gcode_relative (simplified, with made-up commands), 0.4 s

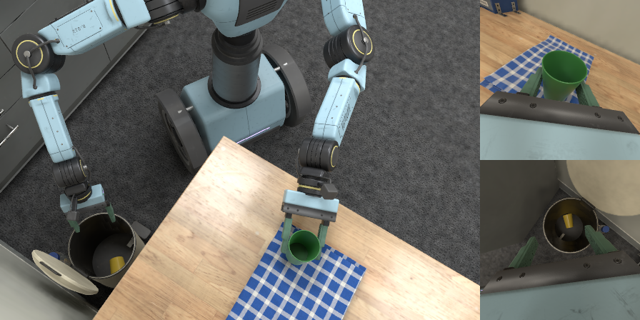R 284 -624 486, 41 -8 -91, -19 -98 0, 92. L 666 -224 828, 72 -60 -34, -64 -77 1, 60. Camera 732 -460 1737, -31 23 -92, 48 87 5

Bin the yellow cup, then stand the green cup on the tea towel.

T1 G91 G1 X-5.2 Y6.7 Z27.9
T2 G91 G1 X0.2 Y0.5 Z-8.3 A0.0 B0.0 C0.0 S58.5
